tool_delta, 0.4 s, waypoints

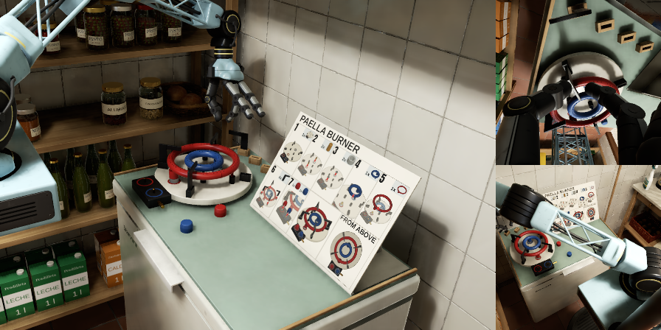R -46 594 1477, 4 97 -25, 79 -18 -59, 19, tips 0 -22 176, 30 125 157, 0 20 178, -30 125 157. Base. Camera 1623, 2 46 89, 100 -5 0

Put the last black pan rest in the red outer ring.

R550511492509505585501t500500500i500500500m500500500r500500501 B500500500
